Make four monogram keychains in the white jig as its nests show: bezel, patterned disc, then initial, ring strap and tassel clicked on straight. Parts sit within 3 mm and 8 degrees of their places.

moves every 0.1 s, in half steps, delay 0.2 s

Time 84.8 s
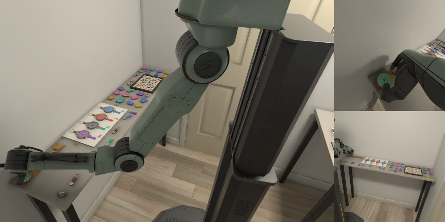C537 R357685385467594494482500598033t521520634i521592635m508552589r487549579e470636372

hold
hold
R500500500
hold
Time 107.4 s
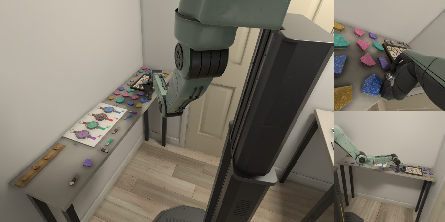C537 R472694552498600507464493593022t522527628i522585631m508552589r487549579e509632438

Ri500494500
Rt500502500i500495500
Rt500498500i500499499
Rt501502499i501496498m500500499r500500499
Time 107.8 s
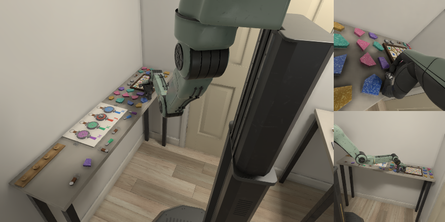C537 R472694552498600507464493593013t522532629i523577631m508552589r487549579e509632438

Rt501506497i501493496m500500496r500500496
hold
Rt500508497i502490496m500500496r500500497
Rm500500496r500500497
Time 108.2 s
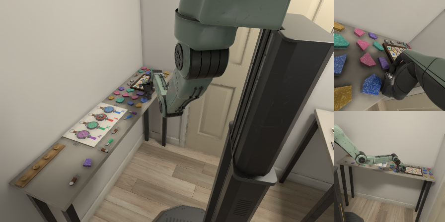C537 R472694552498600507464493593013t523533629i523577631m508552587r487549577e509632438

Rt500508497i502488495m500500496r500500497
Rm500500496r500501497
Rm500500496r500501497
hold
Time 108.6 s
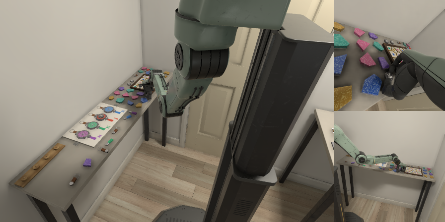C537 R472694552498600507464493593013t523533629i523577631m508552582r487549573e509632438

Rm500500497r500501497
R500500500
R500490500m500501498r500501498
R499476498
